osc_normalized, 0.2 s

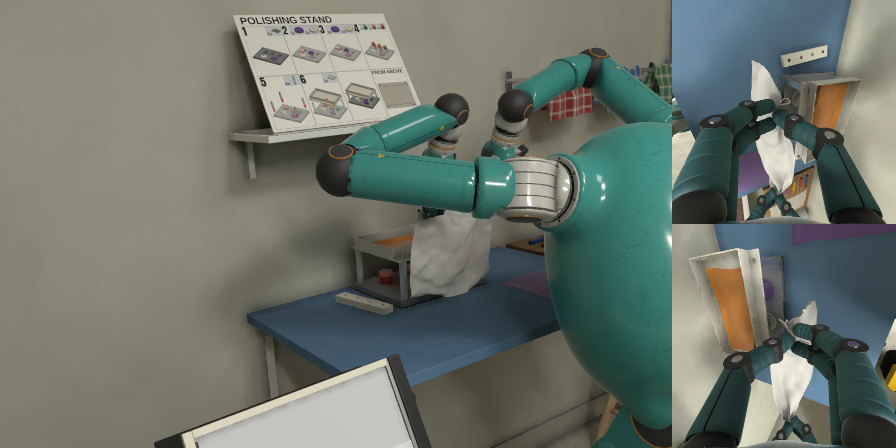R 402 11 266, 42 0 -91, -91 -1 -42, 0, tips 0 2 143, 12 17 145, -12 15 146. L 403 189 270, 41 -1 -91, 91 -3 41, 0, tips 0 -3 143, 12 -18 145, -12 -16 145. Base. Camera -725 1092 558, 84 -50 -21, -52 -85 -7

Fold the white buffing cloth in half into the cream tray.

[0.014, -0.046, 0.066, -0.004, -0.047, 0.002, 1.00, 0.000, 0.000, 0.000, 0.000, 0.000, 0.000, 0.000, 0.000, 0.000, 0.002, -0.042, 0.070, -0.005, -0.050, 0.009, 1.00, 0.000, 0.000, 0.000, 0.000, 0.000, 0.000, 0.000, 0.000, 0.000, 0.000, 0.000, 0.000]
